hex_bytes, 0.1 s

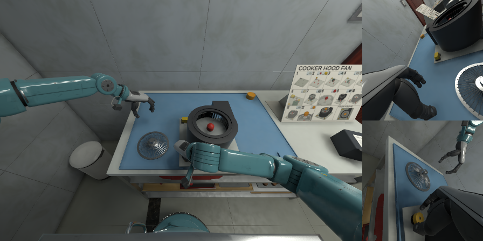R 15 501 232, 14 98 11, -65 1 76, 22, tips 9 20 125, 15 70 125, 7 44 74. L -183 429 430, 0 100 0, -78 0 -63, 60, tips 15 -9 124, 24 -84 125, 7 -84 125. Base. Head 0 49. Camera 1332, 0 75 66, 100 0 0

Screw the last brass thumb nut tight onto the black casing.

80A77E801800800800D1A813800801800800800800800800800800800800800800619800800800800800800800800800800800800800800
